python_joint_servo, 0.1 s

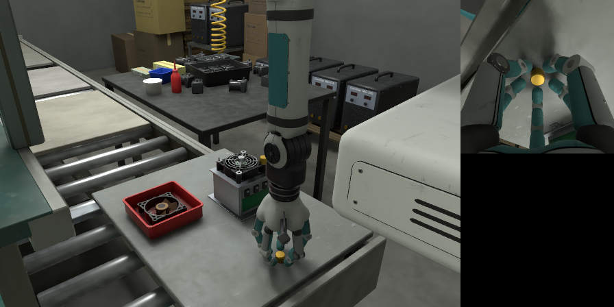R joints 7 65 118 0 -3 7, 411 -41 19, 0 0 -100, 97 -24 0, 36, tips 0 -26 146, 25 -8 147, 15 21 147, -15 21 146, -24 -8 147. Torso joints 855. Base. Camera 28 452 566, 66 -60 -44, -68 -73 -1
arm.servo_j([0.117, 1.129, 2.067, -0.008, -0.052, 0.130])
arm.gripper.move(0.036)
arm.move_thumb(0.000, -0.026, 0.146)
arm.move_index(0.025, -0.008, 0.147)
arm.move_middle(0.015, 0.021, 0.147)
arm.move_ring(-0.015, 0.021, 0.146)
arm.move_little(-0.024, -0.008, 0.147)
torso.move(0.855)
base.move(0.000, 0.000, 0.000)

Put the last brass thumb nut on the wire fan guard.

arm.servo_j([0.117, 1.127, 2.068, -0.005, -0.052, 0.126])
arm.gripper.move(0.032)
arm.move_thumb(0.000, -0.024, 0.147)
arm.move_index(0.022, -0.007, 0.147)
arm.move_middle(0.013, 0.018, 0.147)
arm.move_ring(-0.013, 0.018, 0.146)
arm.move_little(-0.020, -0.007, 0.147)
